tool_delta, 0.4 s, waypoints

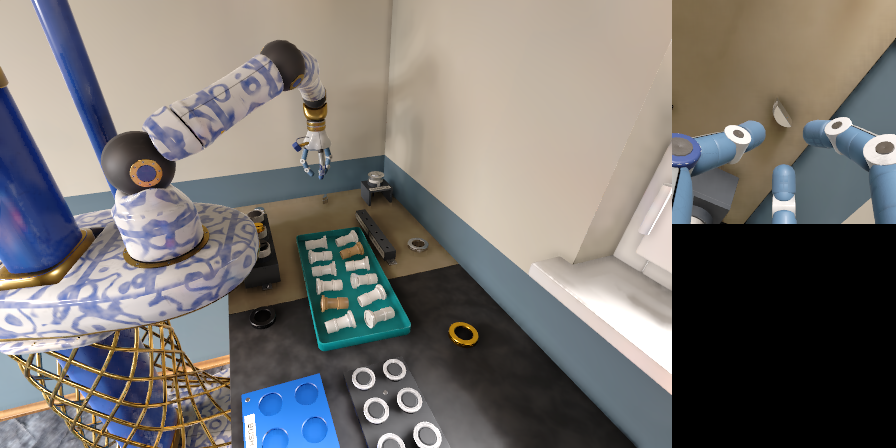R -70 454 1065, 0 100 0, -31 0 95, 32, tips 0 -24 146, 21 12 146, -21 12 146. Base. Camera 1354, -1 53 85, 100 3 0

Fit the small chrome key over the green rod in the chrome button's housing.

R480507540499500500500t500500500i500500500m500500500 B500500500
